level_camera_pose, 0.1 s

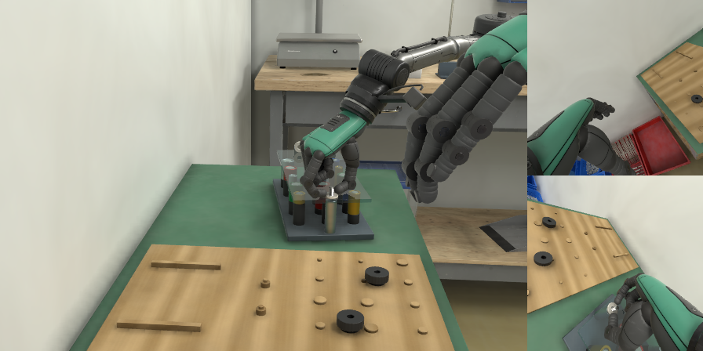R 106 338 922, 0 100 0, -89 0 -46, 8, tips 17 30 107, 18 62 108, 6 45 62, -10 43 56, -22 42 51. L 168 133 406, 0 100 -1, 100 0 -2, 96, tips 15 12 123, 21 -106 124, 4 -106 125, -13 -107 122, -28 -104 102. Base. Camera 1227, 0 31 95, 100 -1 0
R527584481500600500411500454008t500500500i500500500m500500500r500500500l500500500 L542533351500600499600500498096t500500500i500500500m500500500r500500500l500500500 B500500500

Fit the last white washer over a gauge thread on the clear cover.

R527585481501600500410501456000t500502499i500496498m500499501
